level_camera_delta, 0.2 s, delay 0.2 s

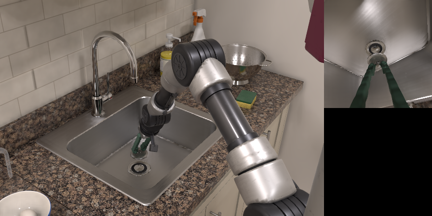R -67 872 1130, -24 86 44, -88 0 -48, 18. Camera 977, 1 52 85, 100 -2 0

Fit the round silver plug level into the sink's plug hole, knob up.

R500532504500500500482
